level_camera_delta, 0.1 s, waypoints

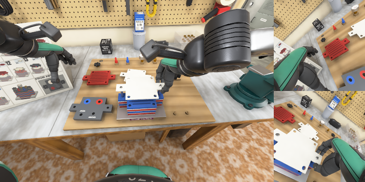R 85 258 253, -9 100 1, -6 -2 100, 27, tips 15 26 124, 23 68 125, 6 68 125, -10 43 55, -22 42 51. L -261 245 306, 0 100 0, 6 0 -100, 96, tips 15 20 118, 21 -114 120, 4 -114 121, -12 -115 117, -28 -112 97. Base. Head 3 44. Camera 392, 0 75 66, 100 0 0

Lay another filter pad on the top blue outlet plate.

R500530500500500499486t501513497i499492498m500494498r500500500l500500500 L499501499t500501500i500500500m500500500l500500500 B500500500 E500499
